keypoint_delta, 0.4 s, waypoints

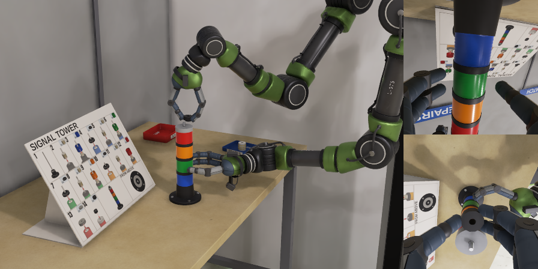R -45 493 1627, 0 100 0, 99 0 -12, 19, tips 0 -19 144, 12 18 146, -12 18 146. L -28 631 1576, -100 0 6, -6 0 -100, 65, tips 0 42 145, 12 -41 147, -12 -41 147. Base. Camera 744, 0 32 95, 100 1 0

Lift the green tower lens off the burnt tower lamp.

R484585572516500501486499500t500523489i500479491m500481492 L479499502500501495501501504t500500499i500500499m500500499 B500500500
